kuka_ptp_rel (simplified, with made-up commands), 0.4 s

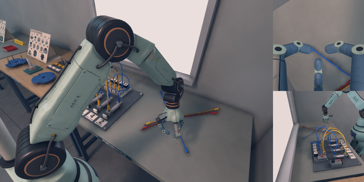R joints 24 32 102 -22 49 -49, 400 -268 103, -22 -26 -94, 72 61 -34, 30, tips 0 -23 133, 20 12 132, -20 11 133. Torso joints 303. Base. Camera -50 -369 693, 65 46 -60, 57 -82 -1

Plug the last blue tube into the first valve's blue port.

PTP_REL {A1 0.15, A2 6.72, A3 -3.95, A4 -9.71, A5 4.76, A6 3.17}
GRIP(30.3)
